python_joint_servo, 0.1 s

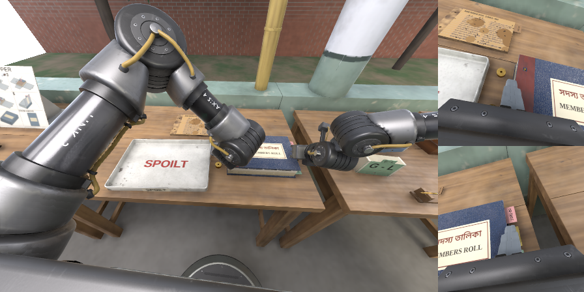R joints 111 40 -122 131 -61 -47 -8, 560 -264 66, 73 1 -68, 4 -100 2, 0. L joints 115 -13 -123 113 -76 -28 40, 547 21 66, 73 6 -68, 7 -100 -2, 0. Torso joints 624. Base. Head 6 46. Camera 131 8 501, 69 7 -72, 10 -99 0
right.servo_j([1.929, 0.692, -2.134, 2.284, -1.072, -0.815, -0.134])
right.gripper.move(0.000)
left.servo_j([2.013, -0.221, -2.144, 1.974, -1.322, -0.484, 0.707])
left.gripper.move(0.000)
torso.move(0.624)
base.move(0.000, 0.000, 0.000)
head.move(0.101, 0.799)

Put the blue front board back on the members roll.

right.servo_j([1.910, 0.699, -2.124, 2.282, -1.041, -0.824, -0.161])
left.servo_j([2.002, -0.222, -2.144, 1.973, -1.308, -0.509, 0.708])
